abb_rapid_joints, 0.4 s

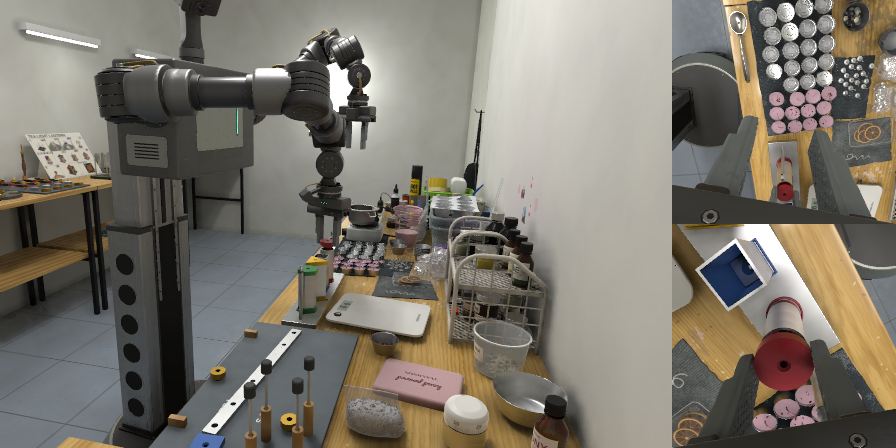R joints 95 -12 -112 94 -67 4 119, 416 67 130, 0 0 -100, -97 23 0, 40. L joints 146 49 -131 129 -72 29 -118, 399 351 370, 0 0 -100, 98 -18 0, 40. Torso joints 758. Base. Camera 803 -1037 461, -31 92 -24, 95 32 4
T_ROB_R: MoveAbsJ [95.3,-12.4,-111.8,93.7,-66.6,3.7,119.0], vmax, fine, tool0;
T_ROB_R: g_MoveTo 40.1;
T_ROB_L: MoveAbsJ [145.9,48.9,-130.9,129.1,-72.5,29.2,-118.4], vmax, fine, tool0;
T_ROB_L: g_MoveTo 39.8;
Set_torso [757.9];
Set_base [0.0,0.0,0.0];

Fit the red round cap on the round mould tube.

T_ROB_R: MoveAbsJ [94.6,-13.0,-114.1,92.9,-64.4,3.1,118.8], vmax, fine, tool0;
T_ROB_R: g_MoveTo 30.3;
T_ROB_L: MoveAbsJ [145.7,48.9,-130.9,129.1,-72.4,29.0,-118.3], vmax, fine, tool0;
Set_torso [759.1];
